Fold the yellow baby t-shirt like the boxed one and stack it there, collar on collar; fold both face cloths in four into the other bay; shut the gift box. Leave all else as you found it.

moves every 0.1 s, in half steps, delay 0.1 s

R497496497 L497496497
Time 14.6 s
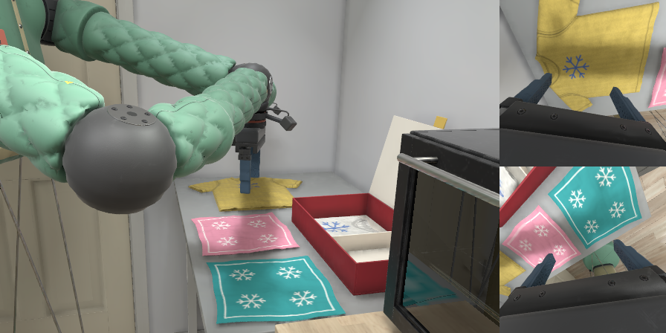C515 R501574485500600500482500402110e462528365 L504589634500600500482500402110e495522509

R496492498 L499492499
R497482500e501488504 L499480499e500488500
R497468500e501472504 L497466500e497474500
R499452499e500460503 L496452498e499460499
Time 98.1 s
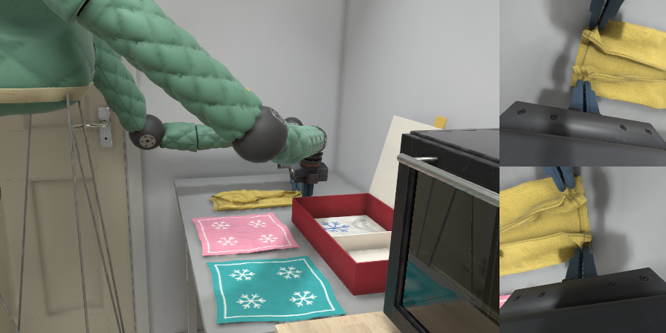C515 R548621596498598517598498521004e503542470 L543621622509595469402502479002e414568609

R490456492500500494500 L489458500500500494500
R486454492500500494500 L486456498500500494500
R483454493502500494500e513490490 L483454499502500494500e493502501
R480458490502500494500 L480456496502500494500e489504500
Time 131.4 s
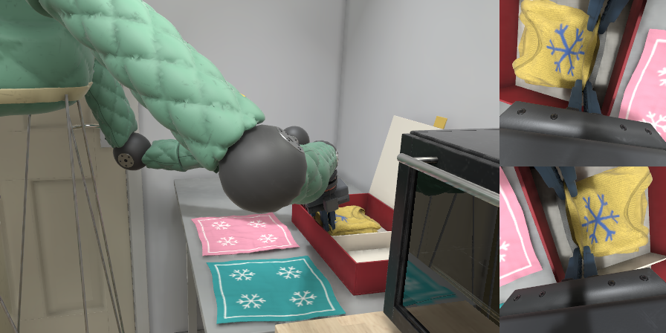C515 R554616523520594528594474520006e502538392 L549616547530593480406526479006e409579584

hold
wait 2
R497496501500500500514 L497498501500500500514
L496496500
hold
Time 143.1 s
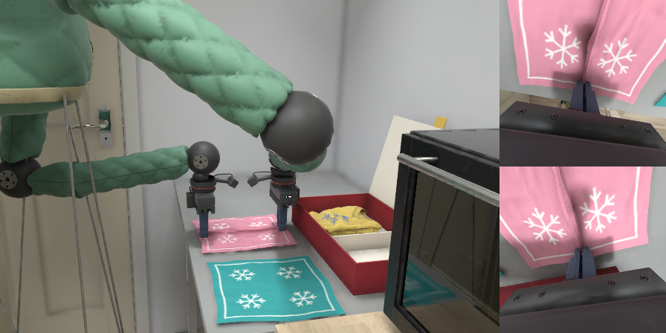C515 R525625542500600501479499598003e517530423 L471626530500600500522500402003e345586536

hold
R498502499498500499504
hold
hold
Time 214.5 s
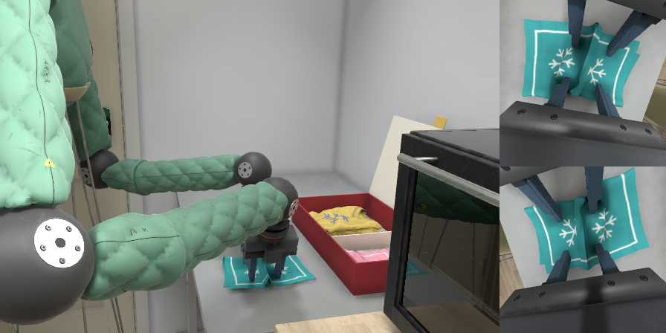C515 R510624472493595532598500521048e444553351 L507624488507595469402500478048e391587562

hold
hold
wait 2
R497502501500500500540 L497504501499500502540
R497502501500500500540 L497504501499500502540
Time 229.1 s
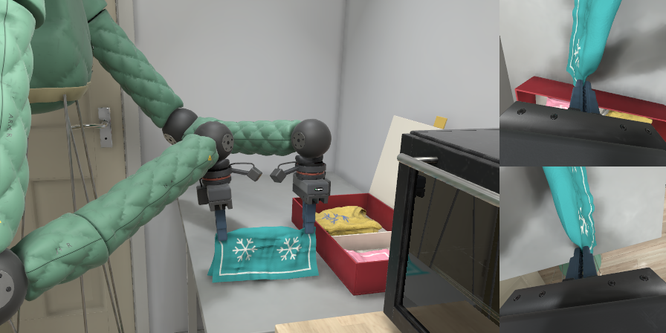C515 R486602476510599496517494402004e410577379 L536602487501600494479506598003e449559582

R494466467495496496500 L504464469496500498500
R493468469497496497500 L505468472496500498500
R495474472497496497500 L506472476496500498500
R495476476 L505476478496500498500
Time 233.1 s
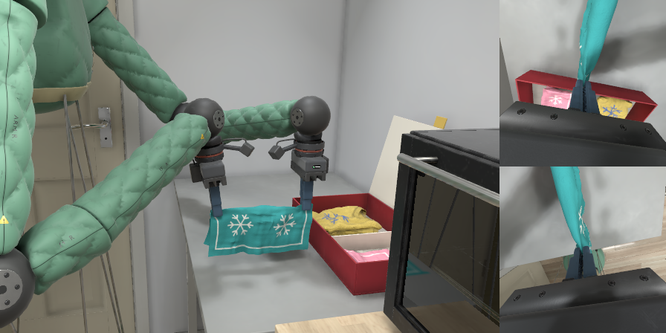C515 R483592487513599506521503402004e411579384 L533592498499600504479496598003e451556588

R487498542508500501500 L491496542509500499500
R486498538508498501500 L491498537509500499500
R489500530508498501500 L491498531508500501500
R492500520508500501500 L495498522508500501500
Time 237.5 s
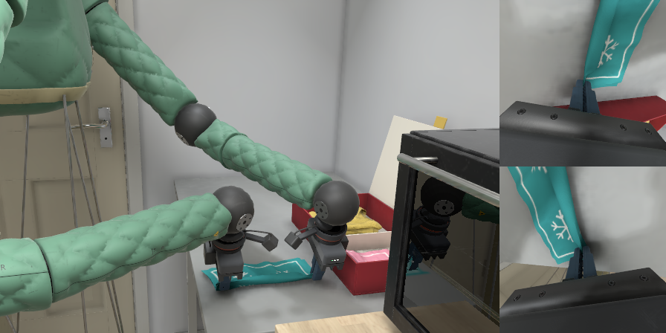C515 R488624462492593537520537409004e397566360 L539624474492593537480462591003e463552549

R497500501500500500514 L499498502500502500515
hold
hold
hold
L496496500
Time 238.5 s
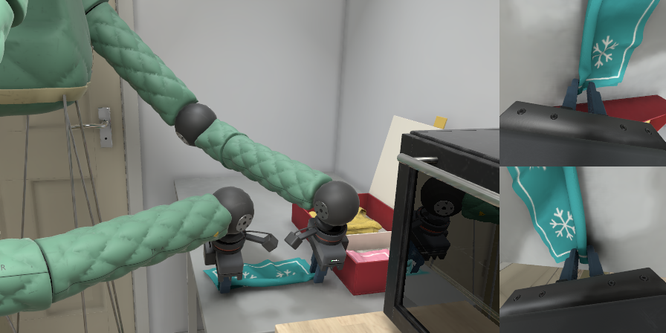C515 R488624462492593537520538409018e396566360 L539624474492593537481462591018e463552549

R501496492 L499494491
R500494489 L500494489
R501494487 L501492487
R501492487 L501492487
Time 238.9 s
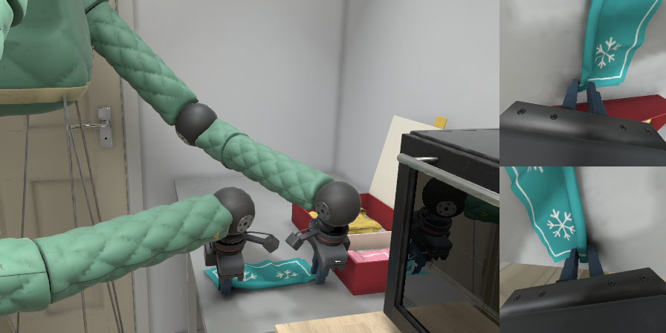C515 R488624460492593537520538409018e396565358 L539623471492593537481462591018e464551547

R501490487 L501490487
R501490487 L501490487
R501488487498500499500 L500486489
R498482488496500498500 L499480491496500498500
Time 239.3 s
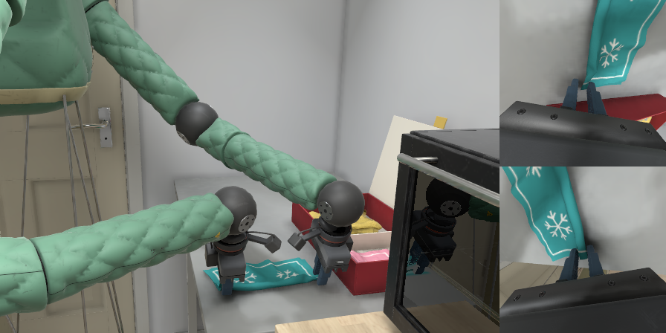C515 R489622457493593536520537409018e397563356 L540622468492593537481462591018e464550544

R499474491492500499500 L499474491493500497500
R499470491488500497500 L499470491488500497500
R499470493488500497500 L499470493488500497500
R498474495490500498500 L498472495490500498500
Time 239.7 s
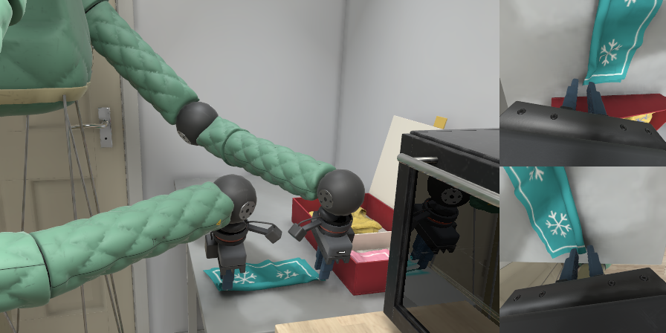C515 R489616455494595530520530407018e399562354 L541616466494595530480469593018e464550547

R499480497494500500500 L499480497494500500500
L498490499
hold
hold
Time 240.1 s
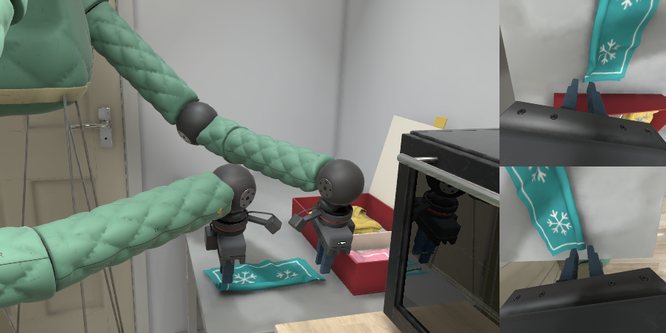C515 R490614454494596527520528406018e400561354 L541614466494596528480472594018e464550548

hold
R499496502499494497516 L494496510496494498516
R499496502500488496500 L490494520495486496500
R502494501502484494500 L487496527495480496500
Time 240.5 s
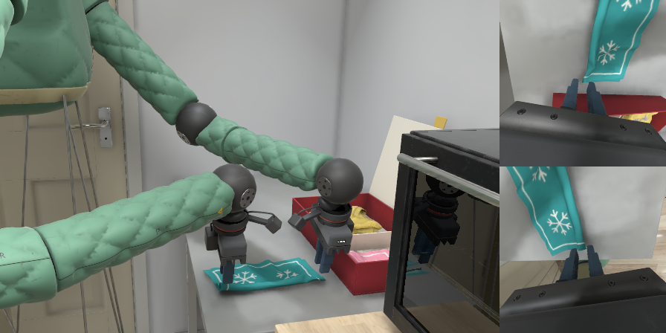C515 R490614454494596527525527407028e401561353 L540614468494596526475474593034e462552551

R504494502502480494500 L487492527493478497500
R504494500503476493500 L484494532491474496500
R504494500503474493500 L482494534490472494500
R504492502501470492500 L478494536490468494500
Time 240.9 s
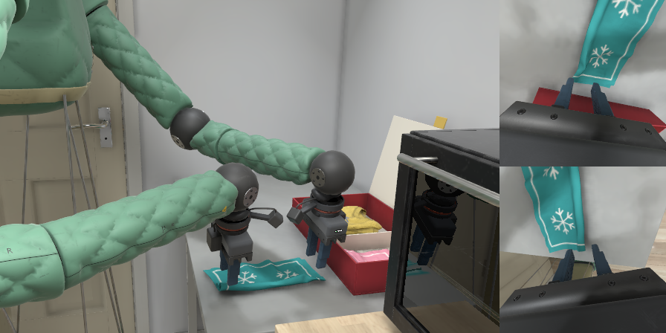C515 R491613454494596528541528413034e406558349 L537613474493598518457481588034e456557559

R506492502502468490500 L478492536490466494500
R507492503504468491500 L477494538488466493500
R508494501504468491500 L476494538487464495500
R508494501504466491500 L476494536487462495500e448534520
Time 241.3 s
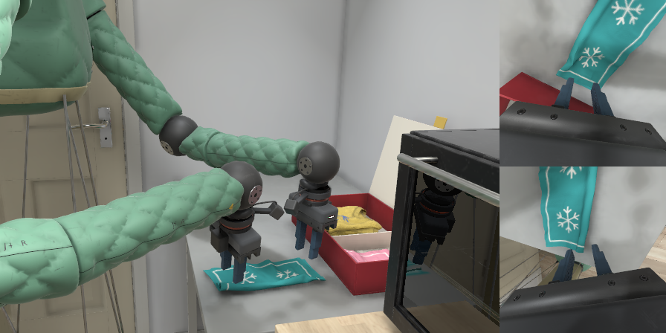C515 R493612455494596529563526427034e413553344 L532612482494600508435491575034e446564567

R508494501504466491500 L476496531488464493500e446532514
R510494502503468488500 L475496529488464493500
R508494501502468490500 L476496527490464494500
R509496504504470491500 L478496517490468494500
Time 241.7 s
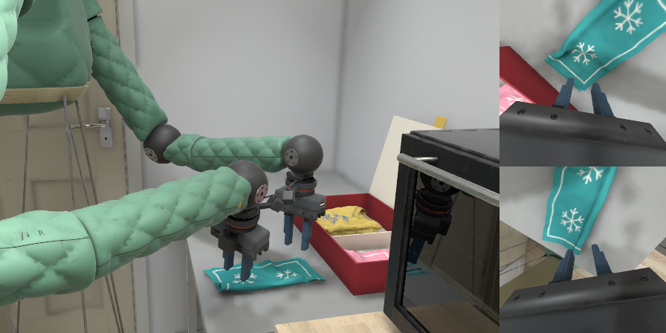C515 R495612455494595529581522445034e420549341 L528612488499600498417500555034e433571571

R512496503504470491500 L478498512489468495500
R509498504501472492500e529496499 L477498508490470498500
R513498505501474492500 L477500503491474501500
R512500507502474494500 L478500502491474501500
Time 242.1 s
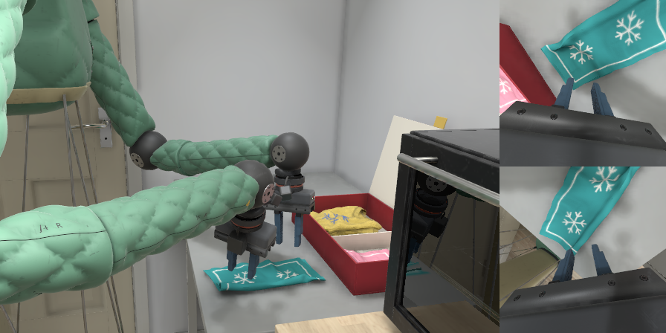C515 R498612455494595530591517463034e425547340 L523612489502600490407505536034e424577572

R515502511503472493500 L477502499490472502500
R516502513501472492500 L476504496490472502500
R518504514501470492500 L476504494490472502500
R520504515501470492500 L474504494490472502500
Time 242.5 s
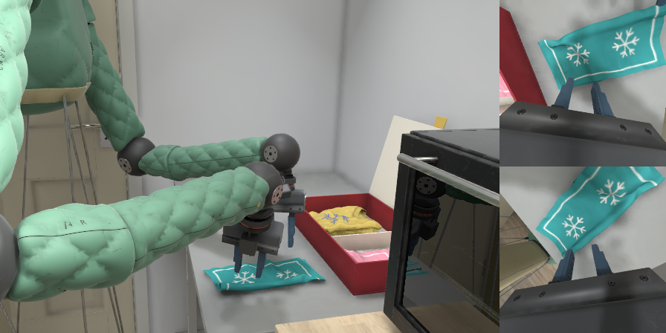C515 R502613458492595530598513484034e432546340 L519613489503599484401505515034e415581569

R521506517501470492500 L475504492490472502500
R521506517503472493500 L475508492490472502500
R521506517503474493500 L476508490490474502500e457514467
R517504516501474492500 L478506491491476501500
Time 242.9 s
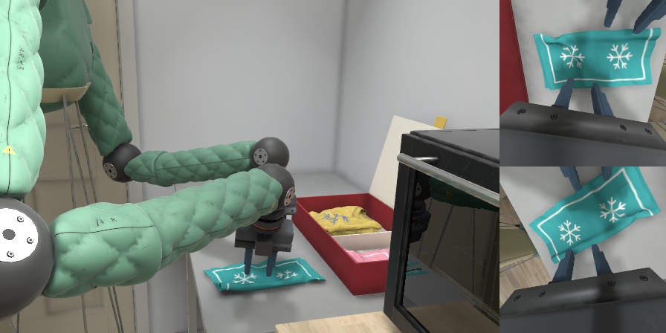C515 R507615461491595530600507505034e439547343 L514615487505597477400504494034e405584564

R517506516501476492500 L478506491491476501500
R517506516502478494500 L480506492493478501500
R517504516502480494500 L482506490493480501500
R516504513500482494500 L486504492493482501500
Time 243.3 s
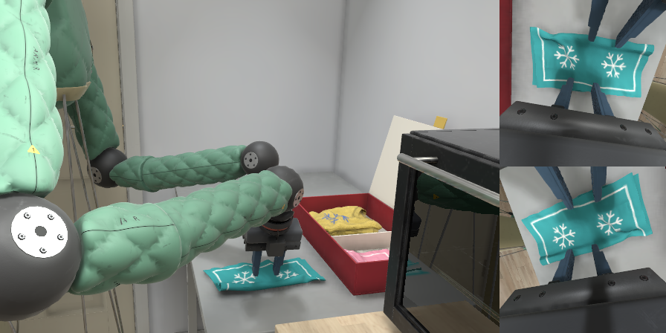C515 R512617465491595529597502524034e445547346 L510617484508596472403501476034e396586559

R511504511500486496500 L485504494496486500500
R507502509502488496500 L490502494496488500500
R504500506501492498500 L492500494497492501500
R503498503 L494498498
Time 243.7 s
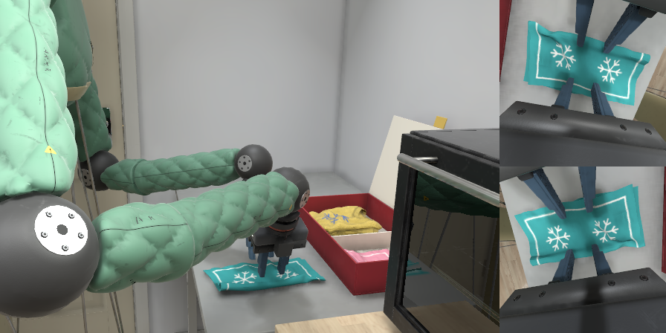C515 R513618466491595529595500531034e447548348 L508618483510595470405500469034e392587556

L496498500500498500500
hold
hold
Re495510507
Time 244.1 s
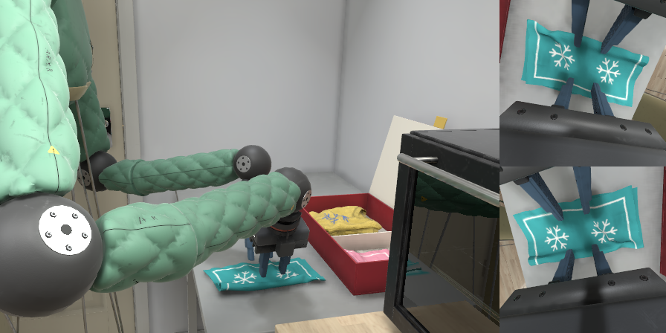C515 R514618466490595529595500531034e447548348 L508618483510595471405500468034e392587556

Re478526517
R497498503e462540528
Re455546535
Re453548539
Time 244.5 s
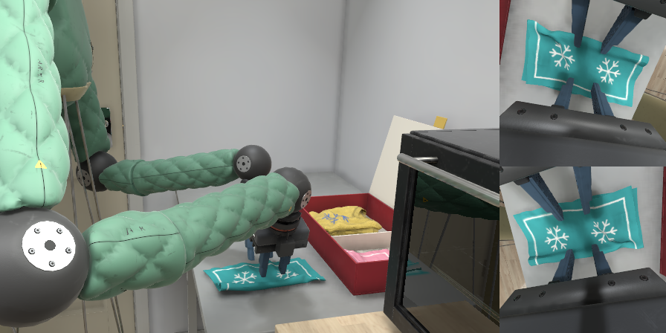C515 R514618466490595529595500531034e440555353 L508618483510595471405500468034e392588556

Re452548543
Re452546547
Re457542547
Re474528530
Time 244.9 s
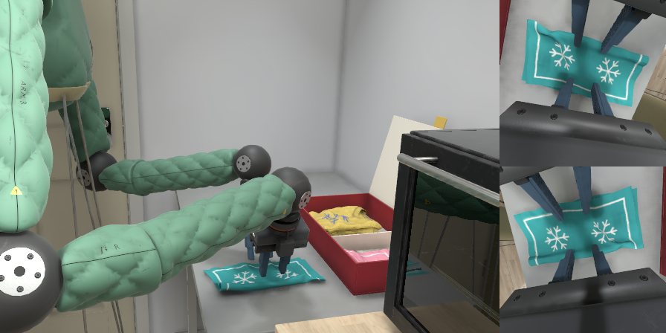C515 R514618466490595529595500531034e429564362 L508618483510595471405500468034e392587556

hold
hold
L499498502
R497500501 L499502502
R497504501 L497506501
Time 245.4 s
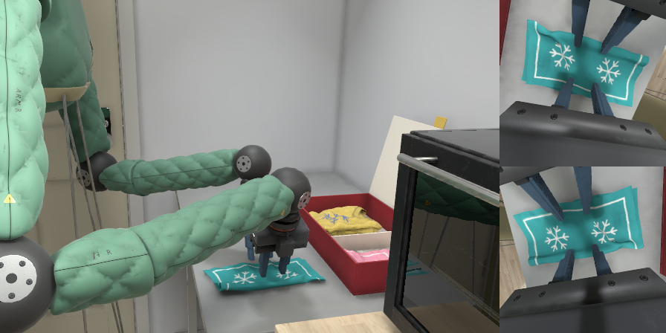C515 R514618466490595529595500531034e428566363 L508618483510595471405500468034e392588556

R497510501 L497510503
R497514501500498500500 L497512503
R497516501 L499514502
R497516501 L500514500
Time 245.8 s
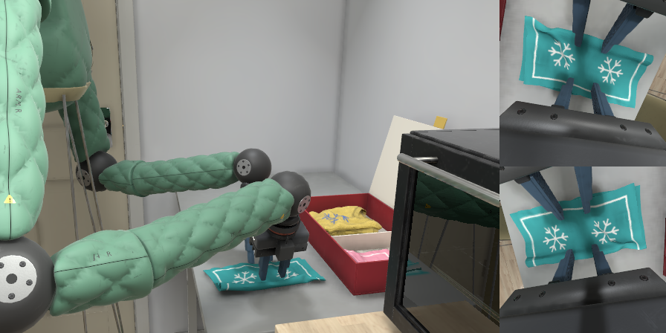C515 R514621466490595529595500532034e428566363 L508621483510595471405500468034e391588556

R497514501 L499514502501502498500
R497512501 L497512501
R497510501 L497510501
R497508501 L497506501
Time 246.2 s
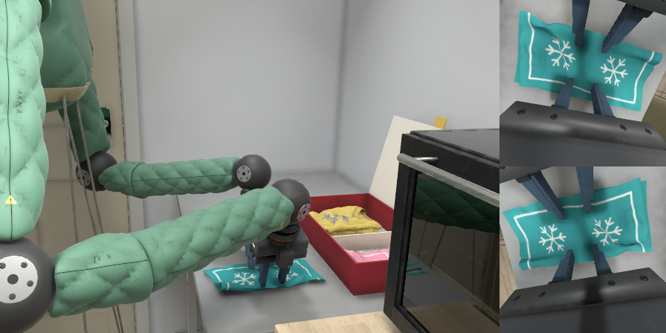C515 R514624466490595529595500532034e428567364 L508624483510595471405501469034e391588556

hold
L497504501
hold
hold
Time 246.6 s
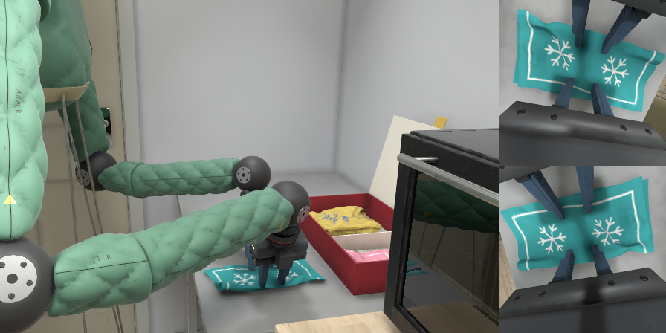C515 R514625466490595529595500532034e428566364 L508625483510595471405501469034e391588557

R497502501501500498497 L497504501500500500497
R497502501501500498508
hold
R497504501500500500497 L497504501500500500497
hold
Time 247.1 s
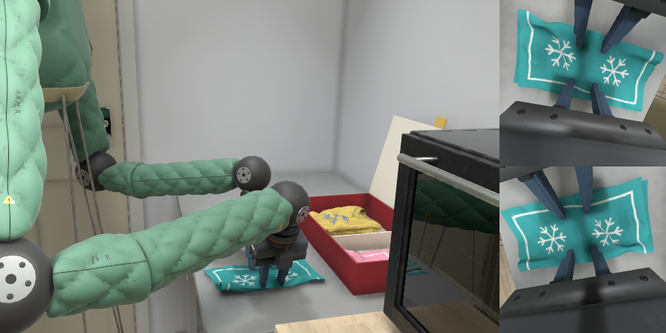C515 R514625466491595529595500532032e428566364 L508625483510595471405500469029e391588557

L497504501500500500497
R498502499500500500497
L497504501500500500497
R497504501498500499497
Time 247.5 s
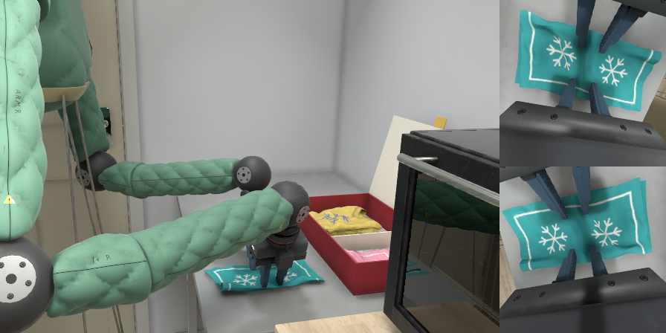C515 R514625466490595530595500532026e428566364 L508625483510595470405500469023e391588557

L497504501500500500497
R497502501500500500497
L497504501500500500497
R499502502500502500497
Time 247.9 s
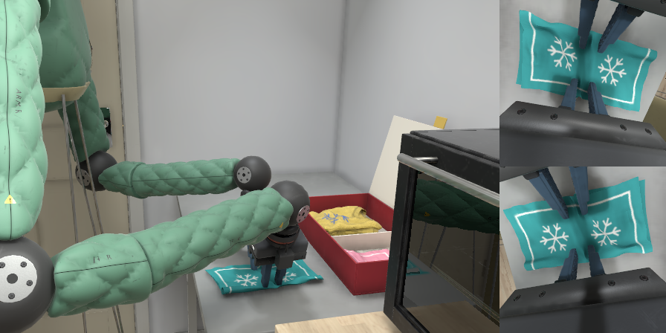C515 R513625466490595529595500532020e428566364 L508625483510595470405500469018e391588557

L497504501500500500497
R497502501501500498497
Re497504507 L497504501500498500497
R498504499500500500497
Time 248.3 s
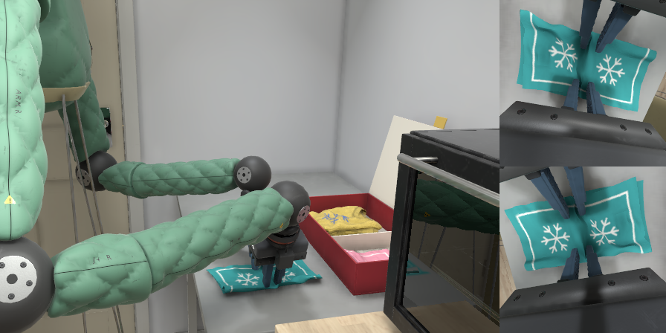C515 R514625466491595530595499532015e427567364 L508625483510595470405500469013e391588556

L497504501500500500497
R497502501498500499497
L499504502500500500497
R497504501500500500497
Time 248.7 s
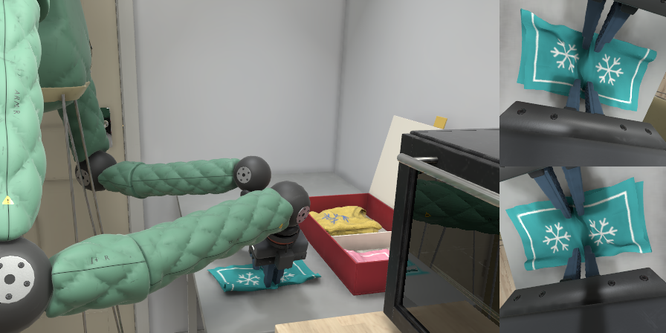C515 R513625466490595529595500532009e427567364 L508625483510595470405500469006e391588556

L497504501500500500497
R498502499500500500497
hold
hold
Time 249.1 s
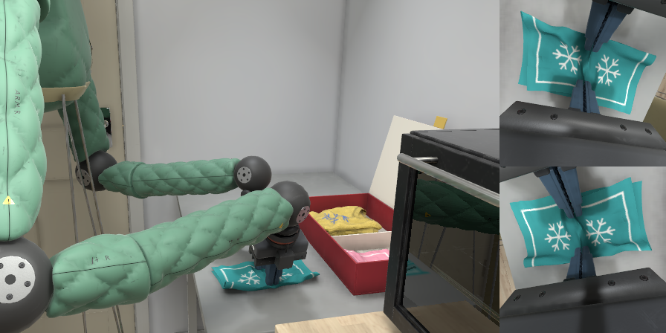C515 R514625466490595530595500532002e427567364 L508625483510595470405500469003e391588556

R497502501498500499508
L497504501502500501508
hold
hold
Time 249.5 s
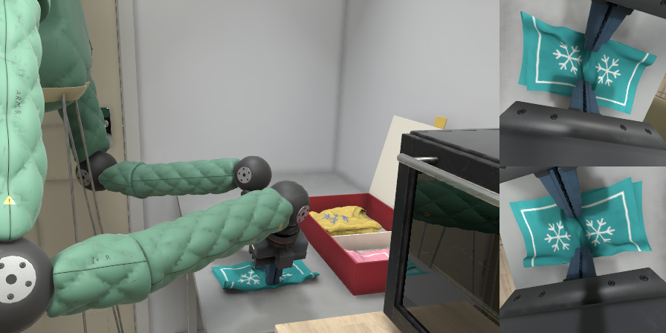C515 R514625466491595529595500532002e427567364 L508625483510595471405500469003e392587556

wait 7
R498502499500502500504 L497504501500500500504
hold
R498502499500500500500
hold
hold
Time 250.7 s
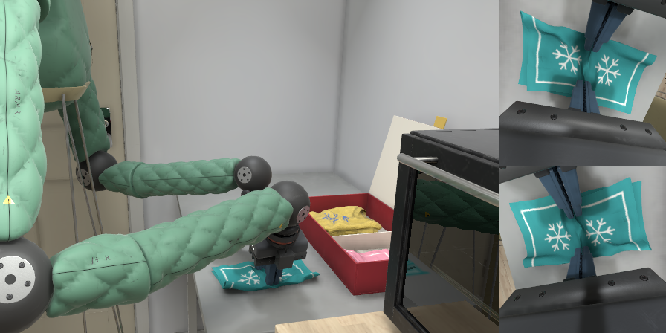C515 R514625466490595530595500532002e427567364 L508625483510595471405500469003e392587556

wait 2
R498498499 L497498501
R498492499 L497492501
R497484501 L497484501
R496476500 L497476503
R496472500 L497472503
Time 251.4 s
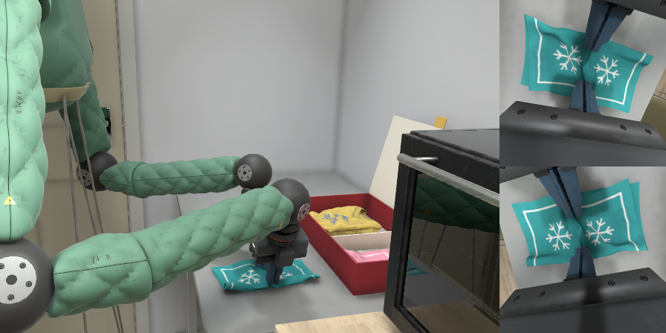C515 R514622466491595529595500532002e428566363 L508622483510595471405500469003e392587557

R497468501500502500500 L497470501
R497466501 L497468501501502498500e510498491
R497466501 L497466501
R498466499 L497466501
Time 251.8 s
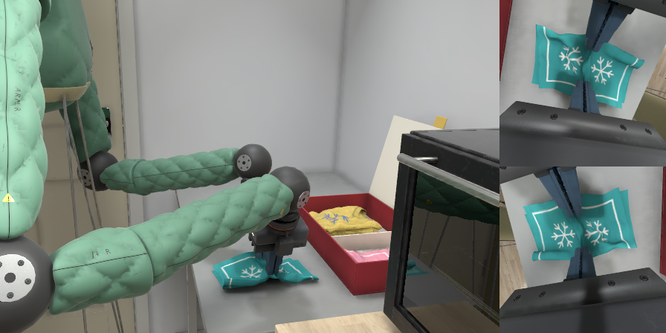C515 R513616466491595529595500531002e428565362 L508616483510595471405501470003e392587556

R498468499e506500500 L499468502
R499470502 L497472501
R499474502500502500500 L497474501500502500500
R498478499 L497476501
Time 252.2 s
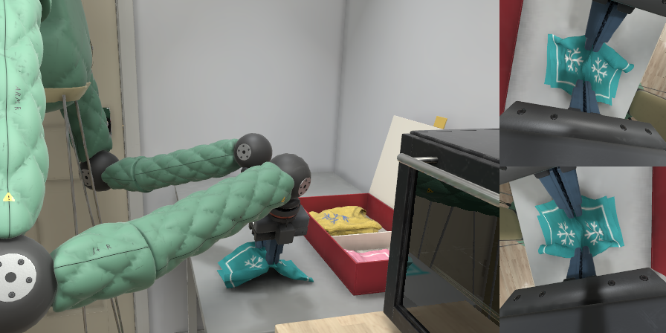C515 R514610466491595530595500530002e429565362 L508610483510595471405501470003e394587556

R497484501 L498484504
R497488501 L499490502
hold
hold
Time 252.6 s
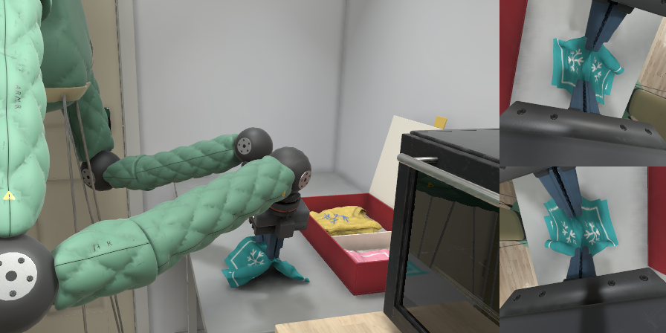C515 R513608466491595530595500530002e430564361 L509608483510595471404501471003e395587556

L497498503
hold
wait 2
R497492501499500497500 L497492501
R497484501500502496500 L499484502501502498500
